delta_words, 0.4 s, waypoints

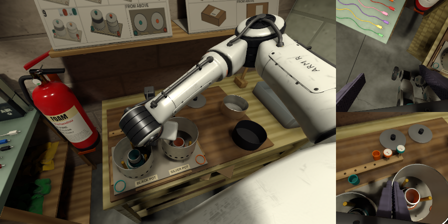R -24 423 308, 11 82 57, 98 0 -19, 3. L -446 171 13, 0 100 0, 63 0 78, 128. Base. Head -26 47. Camera 1329, 0 73 68, 100 0 0

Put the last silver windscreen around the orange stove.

R left 1 down 38 tipaway 0 open 1 L right 0 B500500500
